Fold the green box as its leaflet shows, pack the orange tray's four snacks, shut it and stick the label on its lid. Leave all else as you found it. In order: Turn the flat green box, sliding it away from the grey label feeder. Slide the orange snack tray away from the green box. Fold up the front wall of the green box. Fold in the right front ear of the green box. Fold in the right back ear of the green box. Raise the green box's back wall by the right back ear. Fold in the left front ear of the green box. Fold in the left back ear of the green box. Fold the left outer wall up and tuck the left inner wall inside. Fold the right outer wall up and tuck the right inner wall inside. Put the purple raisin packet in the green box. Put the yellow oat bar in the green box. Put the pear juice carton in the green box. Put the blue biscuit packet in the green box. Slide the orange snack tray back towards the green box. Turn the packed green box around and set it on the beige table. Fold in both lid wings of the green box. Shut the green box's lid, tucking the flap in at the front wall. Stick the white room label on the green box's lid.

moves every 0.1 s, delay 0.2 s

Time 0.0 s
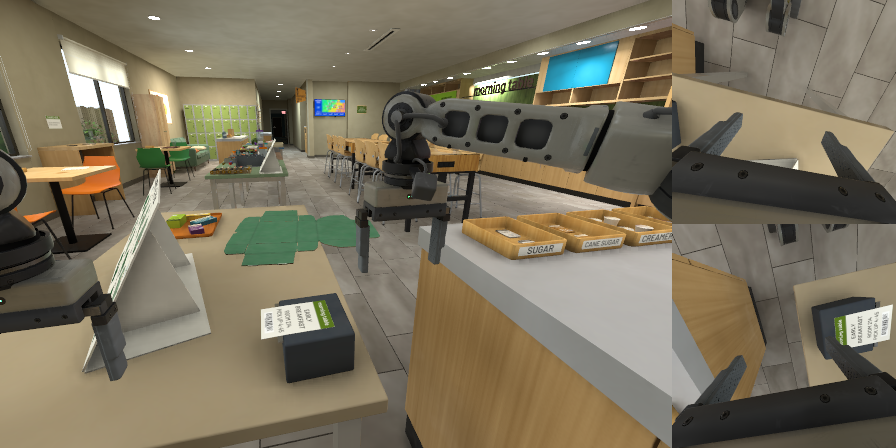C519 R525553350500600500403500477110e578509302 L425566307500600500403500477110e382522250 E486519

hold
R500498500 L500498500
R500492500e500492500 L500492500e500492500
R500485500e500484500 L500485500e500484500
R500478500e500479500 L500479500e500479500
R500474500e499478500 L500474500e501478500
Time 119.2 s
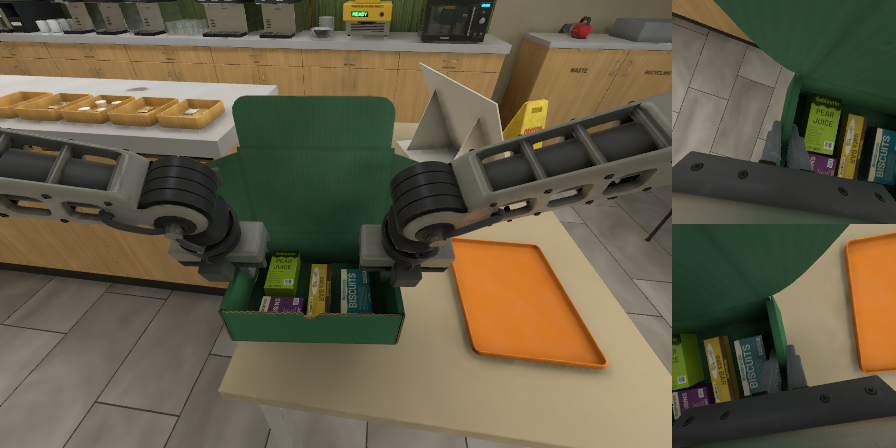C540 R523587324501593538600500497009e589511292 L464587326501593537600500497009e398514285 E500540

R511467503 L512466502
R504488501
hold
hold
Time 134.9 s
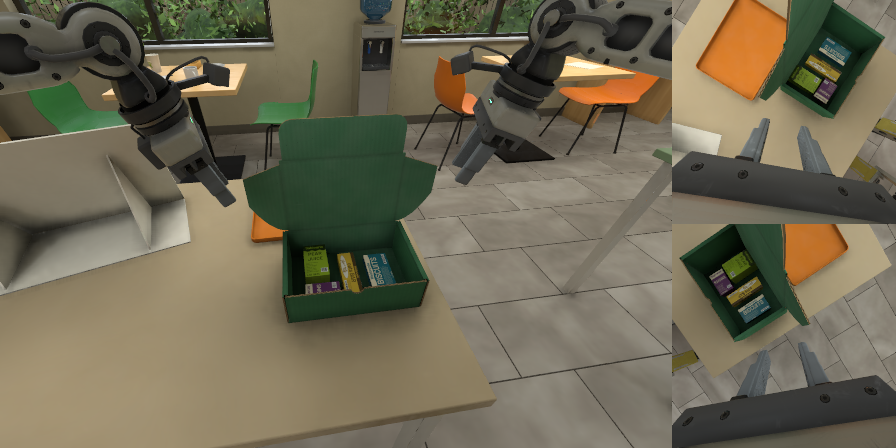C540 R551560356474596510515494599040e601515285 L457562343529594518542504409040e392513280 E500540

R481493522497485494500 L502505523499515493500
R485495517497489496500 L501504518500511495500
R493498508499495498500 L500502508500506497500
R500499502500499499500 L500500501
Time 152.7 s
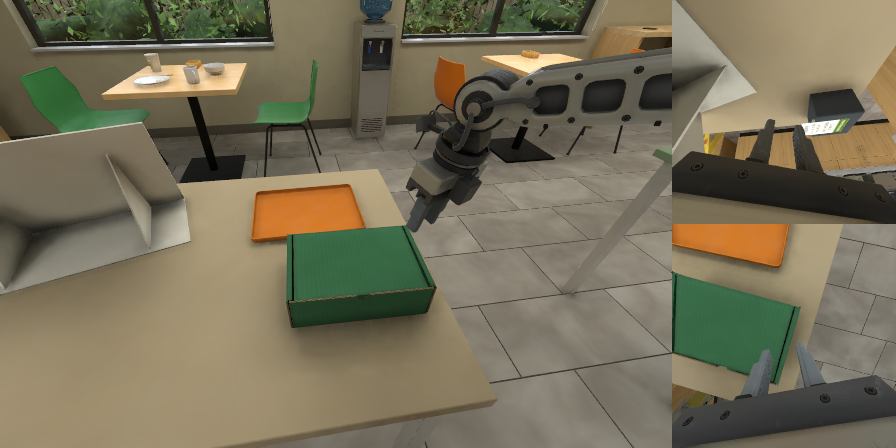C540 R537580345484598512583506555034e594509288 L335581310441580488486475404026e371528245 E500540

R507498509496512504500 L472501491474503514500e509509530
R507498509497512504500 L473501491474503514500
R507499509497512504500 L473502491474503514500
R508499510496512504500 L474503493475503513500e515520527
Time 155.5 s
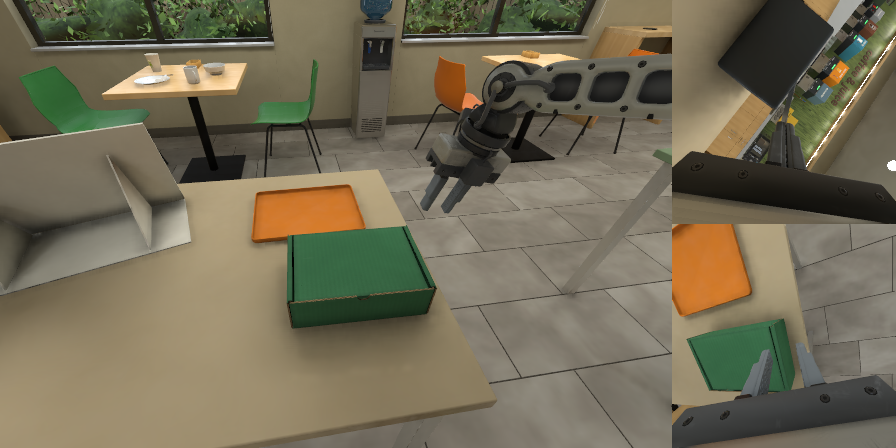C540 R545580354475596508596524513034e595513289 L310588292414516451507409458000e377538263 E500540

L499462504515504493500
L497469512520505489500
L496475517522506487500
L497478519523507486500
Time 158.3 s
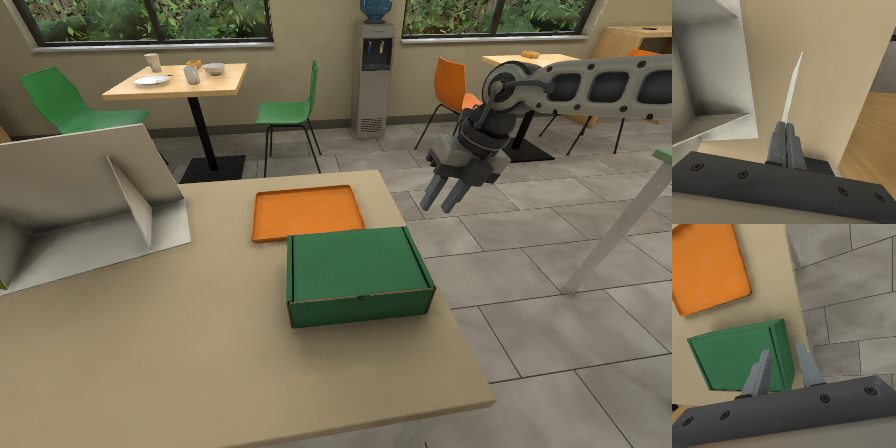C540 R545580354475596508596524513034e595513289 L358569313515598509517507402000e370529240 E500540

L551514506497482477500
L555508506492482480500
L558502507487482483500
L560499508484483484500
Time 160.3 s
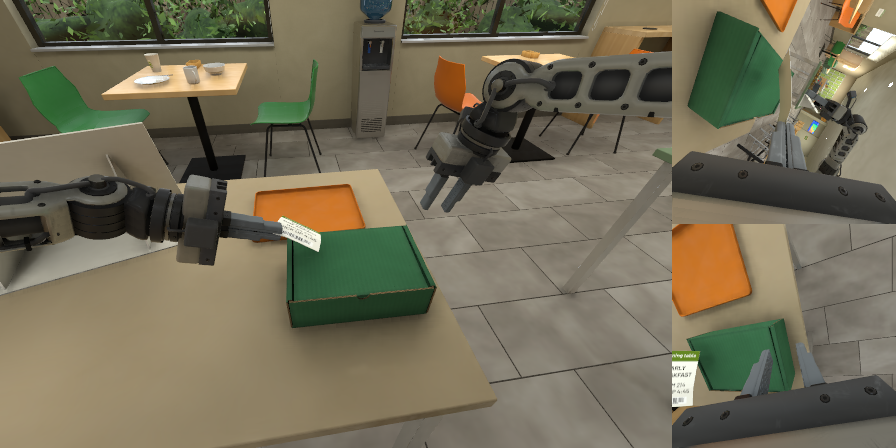C540 R545579354475596508596524513034e595512289 L482571330591535523527409532000e382530271 E500540

L552498512484483487500
L532499507490490492500
L510499503497496497500
hold
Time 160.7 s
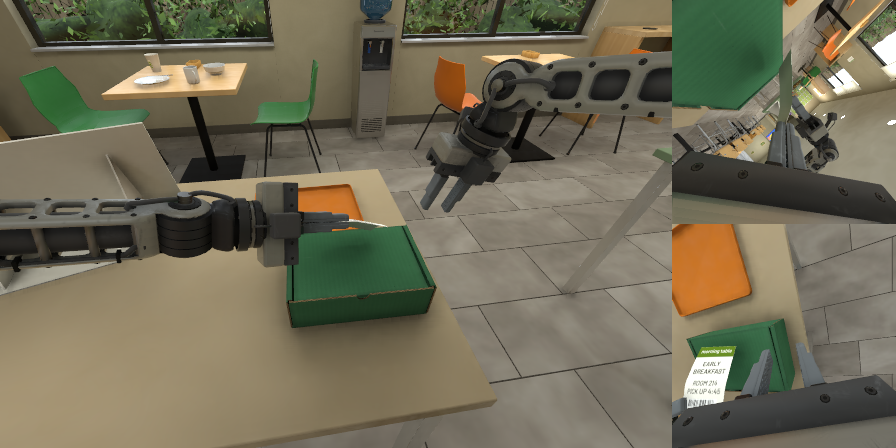C540 R545579354475596508596524513034e595512289 L506570335589524537497420559000e394539285 E500540

L499500501
hold
hold
R493501499499500498500 L500514495499500500500
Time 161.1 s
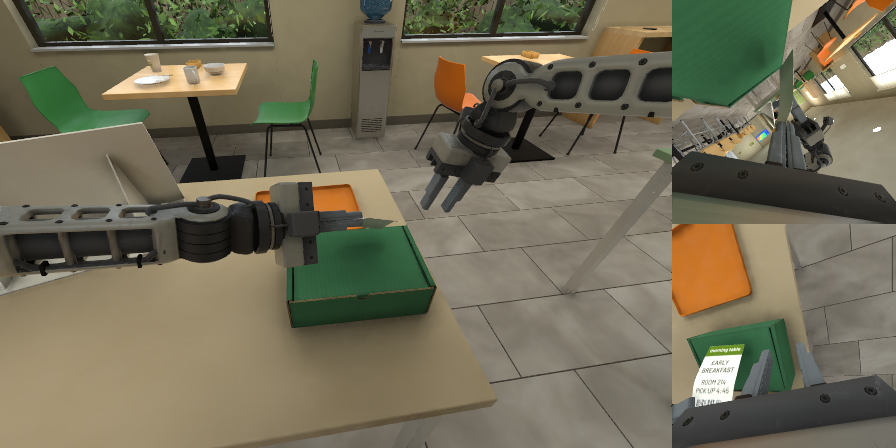C540 R545579354475596508596524513034e595512289 L509570335589523540493422562000e396541286 E500540

R486501497499500497500 L501527489498500500500
R483501497499500496500 L501530488498500499500
R484501497499500496500 L501526489498500499500
R484501497499501497500 L501524491499500500500
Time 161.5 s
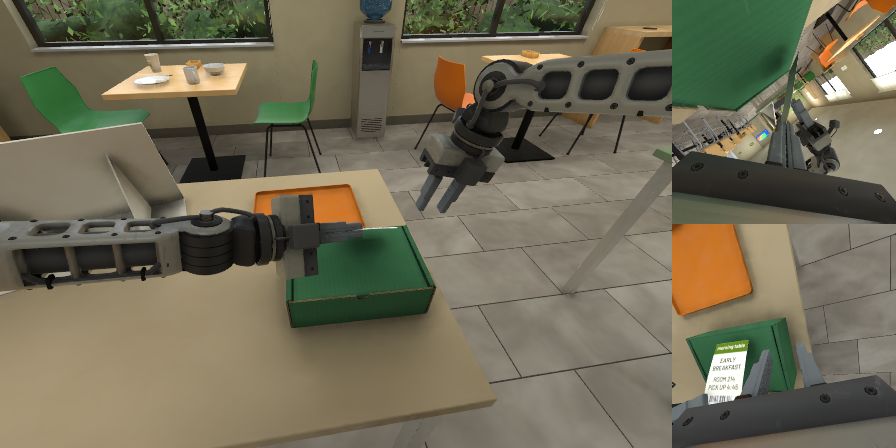C540 R542579354477597507597522513034e593512290 L509576333589524540493422563000e396546285 E500540

R484501497500501497500 L501522494
R484501497500500497500e485493505 L501521495
R481504496499500496500 L500520496
R470514495500500493500 L500519496
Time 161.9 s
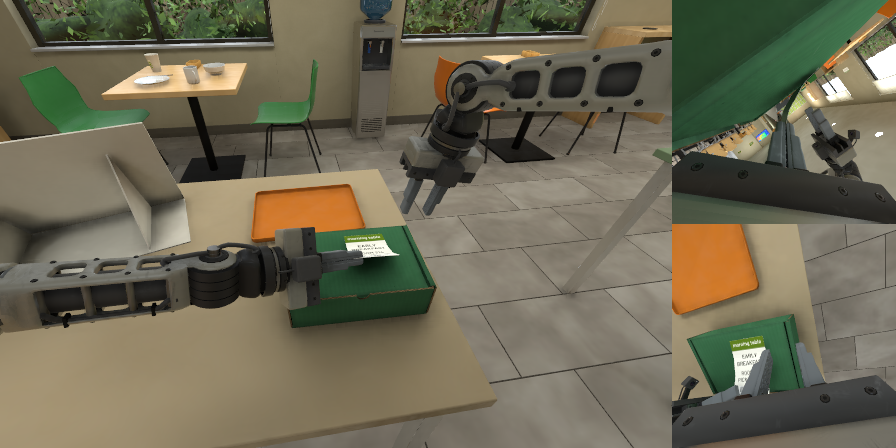C540 R535580352482598506598517512034e587510292 L510586329589524539492423564000e396556282 E500540

R460524494501500491500 L499516499
R459527494501501491500
R466524496501501493500
R479518498500500496500
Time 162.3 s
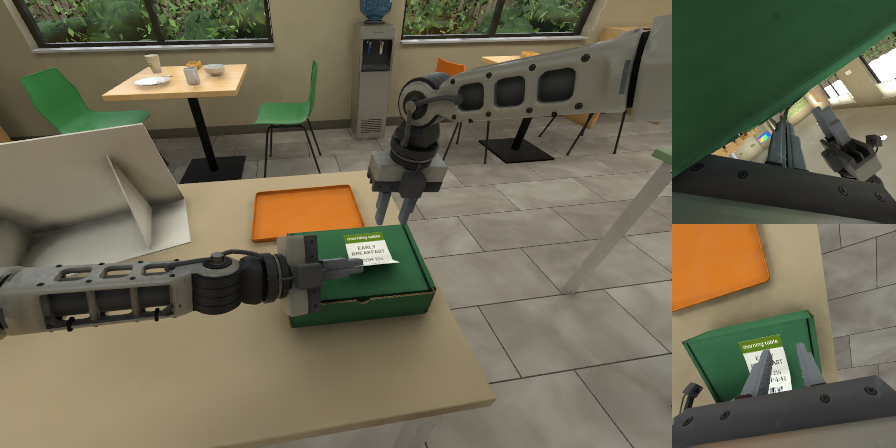C540 R523585350492599506599508512034e574509297 L510589329588527539494424565000e396556283 E500540

R491513499
R497511500
R499511501500500500500 L499510499502500497512
R500508500
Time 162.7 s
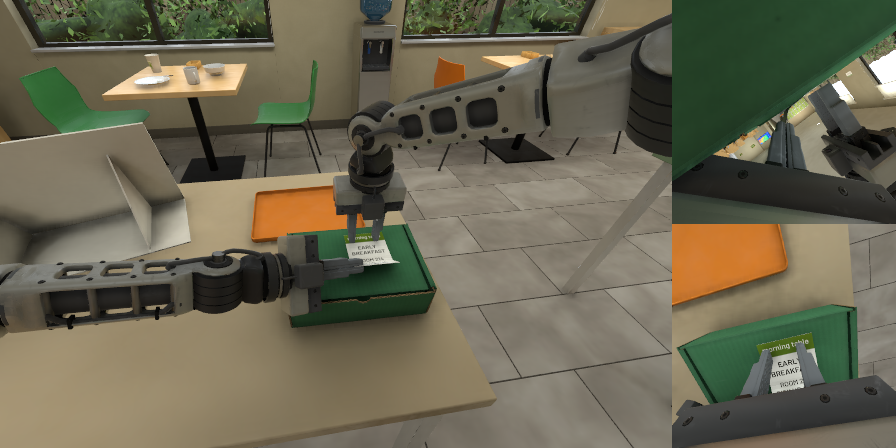C540 R513593349499600507599500511034e563512301 L510589329588527539495425566000e397555283 E500540

R500506499
hold
L499509495
L500507486
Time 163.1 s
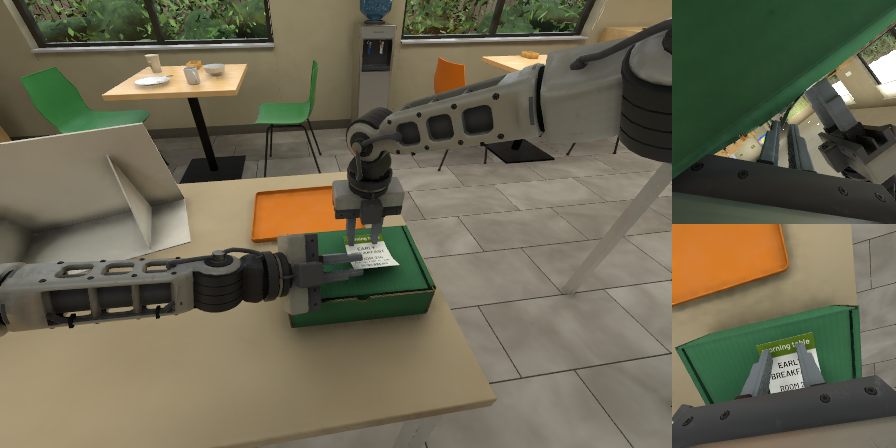C540 R513595349499600508599500511034e563513301 L510589329588527539495424565012e397555283 E500540

L497502476501501495500
L480495474498503493500
L461487480495505491500
L448481485494506490500
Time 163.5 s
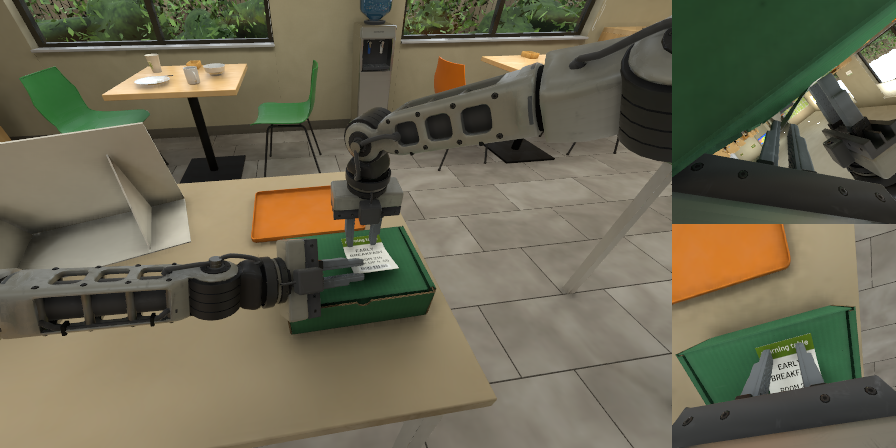C540 R512595348499600507599500511033e563513301 L510589325588527538495424565012e395556281 E500540

L442476491494507490540
L441473495495507491540
R502505503 L444473498497507492535
R503499503 L465482499
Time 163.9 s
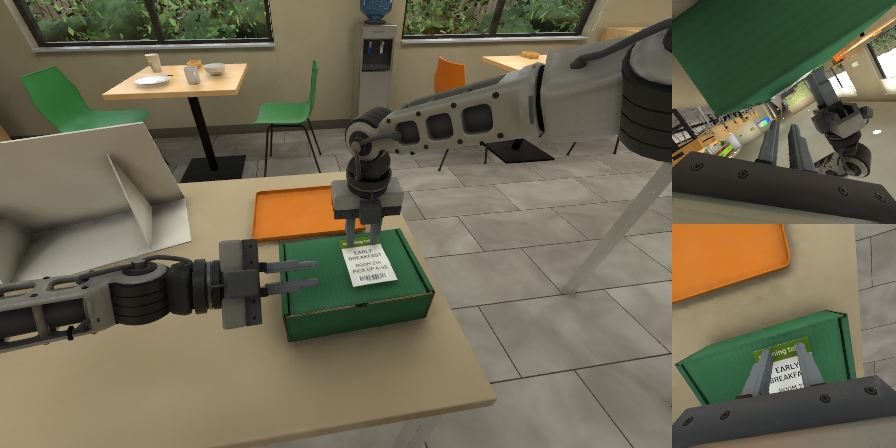C540 R512595348499600506599500511033e563513301 L489581318594519529492431572029e380550265 E500540

R503493499 L488493500500502498500
R503492484
R503497470
R503504476
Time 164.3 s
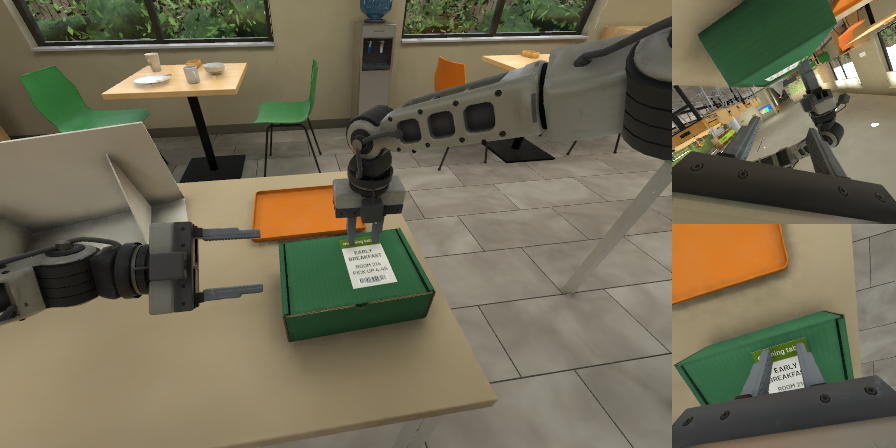C540 R513594348499600507599500511034e564512300 L474574317597513522492433574064e374544254 E500540

R502507489
R500509497
R500509500
R500507500
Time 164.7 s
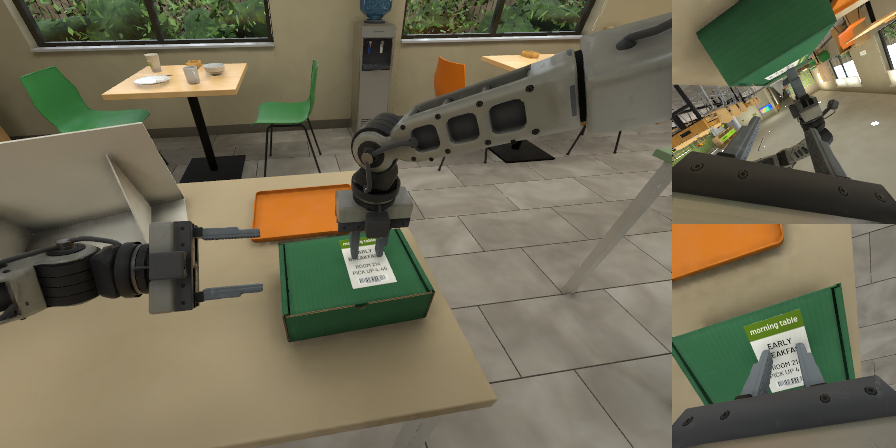C540 R514594339499600507599500511034e568508298 L474574317597513522492433574064e374544254 E500540

R500505500
R500499500
R500493497
R502493484e505486494
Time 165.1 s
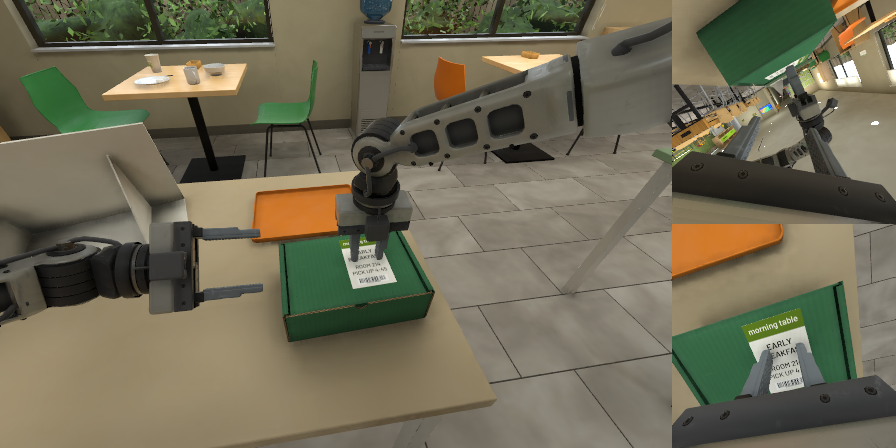C540 R514595339499600507599500511034e568509299 L474574317597513522492433574064e375545255 E500540

R504498471
R503503476
R501507490
R500509498
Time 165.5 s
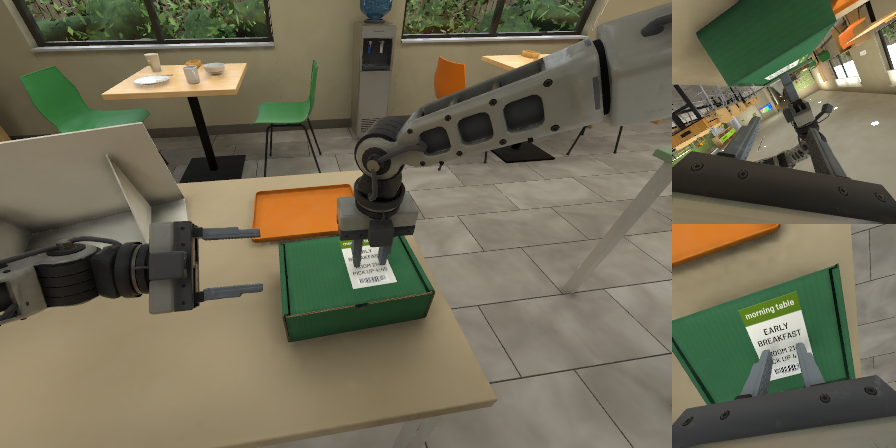C540 R514593332499600507599500512034e570504296 L474574317597513522492433574064e375545254 E500540

R500509499e501508503
Re502508503
R500505500
R500497500e504503500
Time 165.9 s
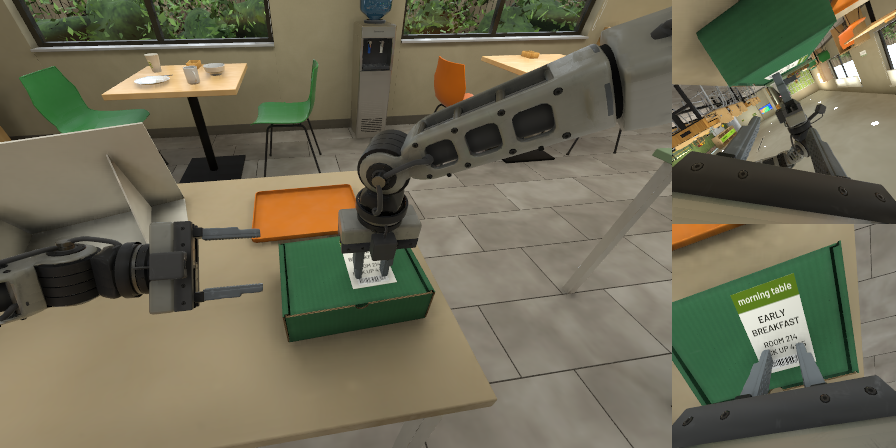C540 R515596330499600507599500511034e571505297 L474574317597513522492433574064e375545255 E500540

R502487500500500500540e508498497
R510472499502497502540
R520464498503494503529
R534470497505490505500
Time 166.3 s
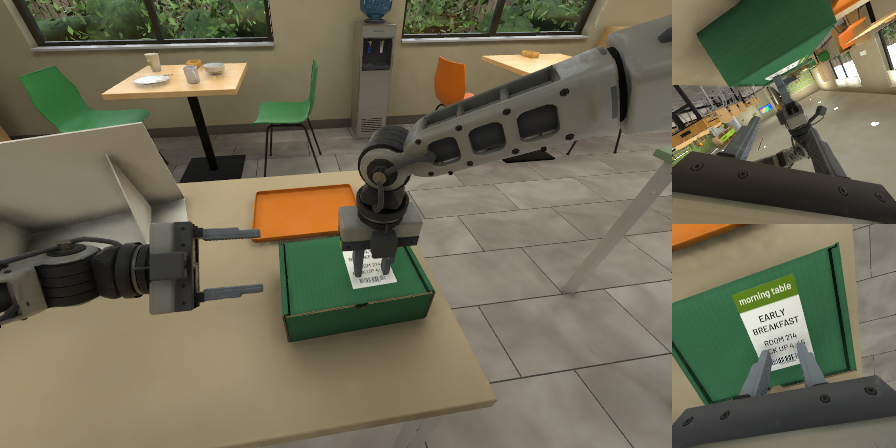C540 R515593329499600507599500511051e573505296 L474574317597513522492433574064e375545254 E500540

R545481496507487507500
R549486495508486508500
R549486495508485508500
R548486495507485508500e557526453
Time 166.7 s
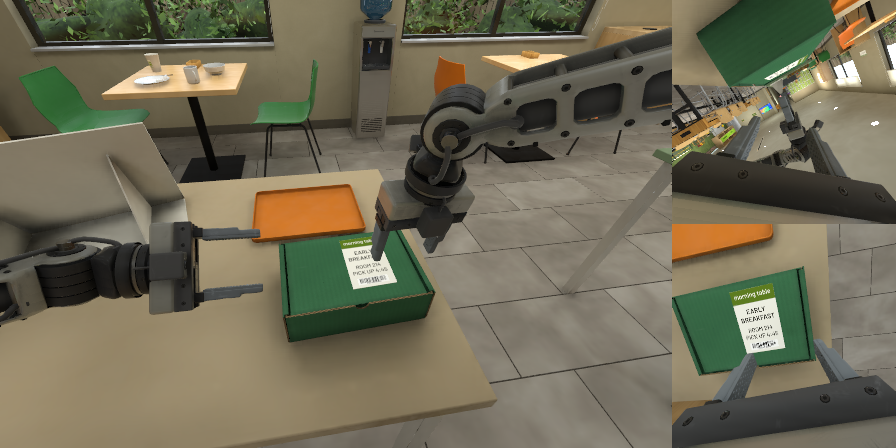C540 R529581328490598514596506526080e592501285 L474574317597513522492433574064e375545254 E500540

R546488495507487507500e547530454
R529493496504492504500
R510497499
hold
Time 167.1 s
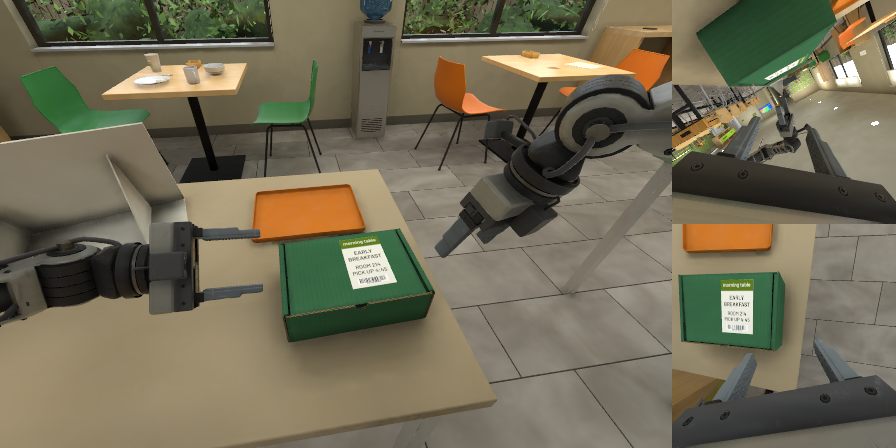C540 R550575325474594522587513547080e616511266 L474574317597513522492433574064e374545254 E500540

hold
hold
hold
hold
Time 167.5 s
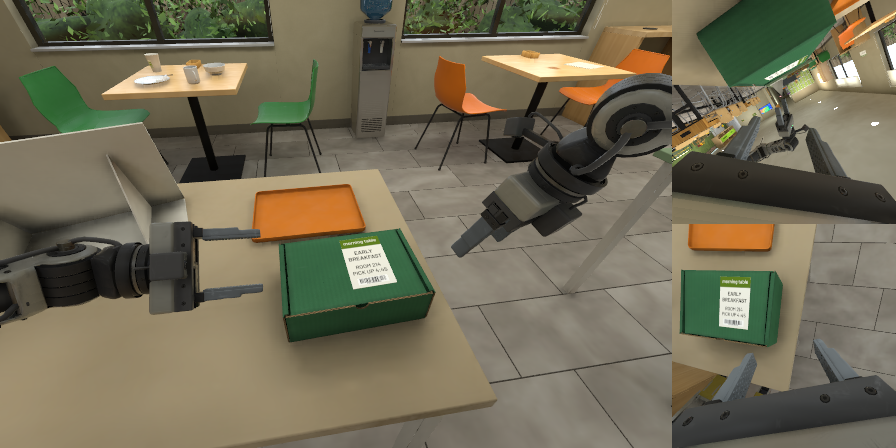C540 R552574325473594522586513549080e618512263 L474574317597513522492433574064e375545254 E500540

hold
hold
hold
hold
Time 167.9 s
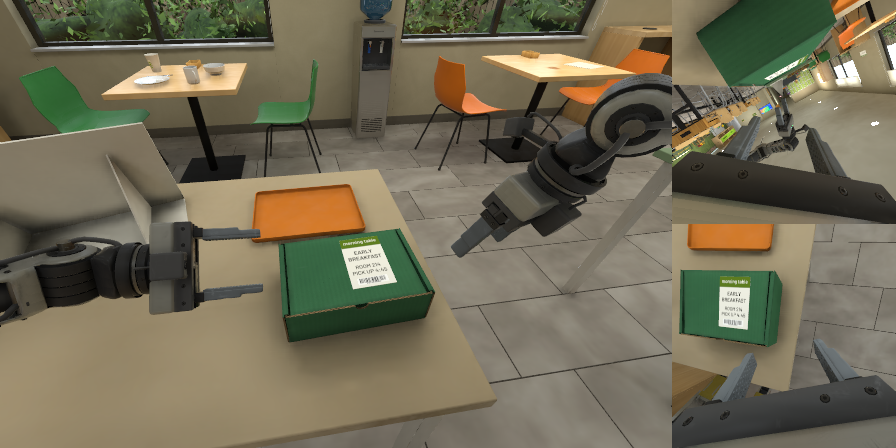C540 R552574325473594522586513549080e618512263 L474574317597513522492433574064e375545254 E500540

hold
hold
hold
hold
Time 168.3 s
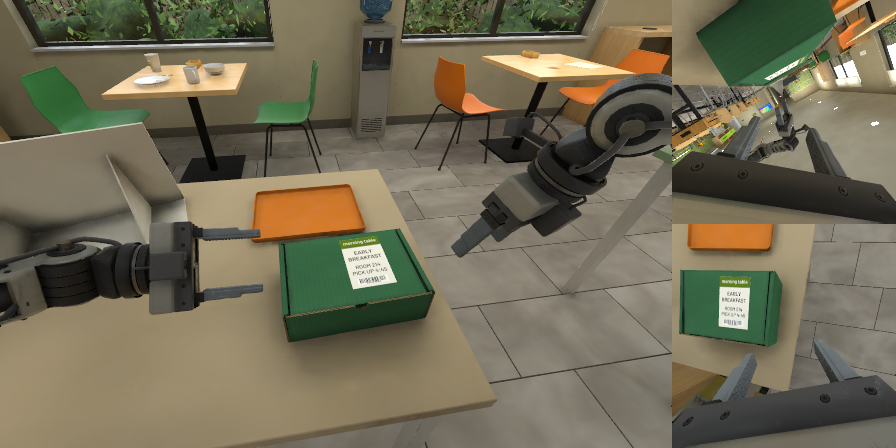C540 R552574325473594522586513549080e618512263 L474574317597513522492433574064e375545254 E500540

done
